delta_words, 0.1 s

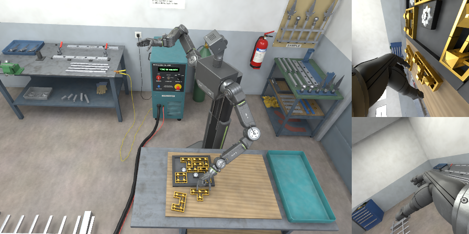R -203 774 1443, -66 24 -71, -75 -13 65, 81, tips 13 -10 103, 18 89 104, 3 90 105, -11 90 102, -24 88 86. L 234 1380 694, -2 67 -74, 100 0 -2, 48, tips 13 2 105, 13 -81 105, 5 -36 62, -9 -34 55, -18 -32 50. Base. Camera 1446, 3 71 70, 100 -4 0

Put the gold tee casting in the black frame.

R right 0 tipaway 0 L down 19 close 4t500497501i500504501m500500500r500500500l500499500 B500500500
